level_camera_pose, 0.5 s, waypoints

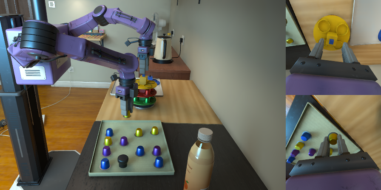R -54 418 815, 0 100 0, 56 0 83, 26. L 17 294 1043, 0 100 0, 27 0 96, 56. Base. Camera 490, 1 38 92, 100 -3 0
R486604454500600500556500583026 L504573511500600500527500596056 B500500500

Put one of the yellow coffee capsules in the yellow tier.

R494575493500600500556500583024 L510576552500600500515500599056
